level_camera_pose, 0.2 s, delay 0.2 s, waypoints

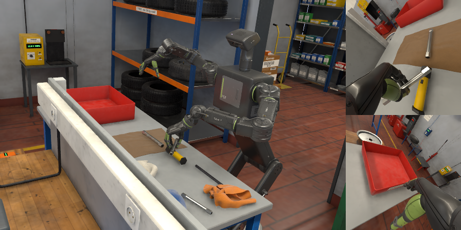R -105 536 2088, -1 100 -1, -95 0 30, 96, tips 15 -12 123, 21 106 124, 4 106 125, -13 107 122, -28 104 102. L 64 733 1513, 0 100 0, 97 0 -23, 10, tips 16 -33 125, 21 -58 126, 4 -58 125, -13 -57 122, -28 -54 110. Base. Camera 1670, 3 36 93, 100 -8 0
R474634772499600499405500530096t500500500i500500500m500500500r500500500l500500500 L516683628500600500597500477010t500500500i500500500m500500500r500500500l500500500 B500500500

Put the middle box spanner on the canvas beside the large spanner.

R474634772499600499405499530096 L513683638501600500600499492000t501479493i499512496m500503498r500504499
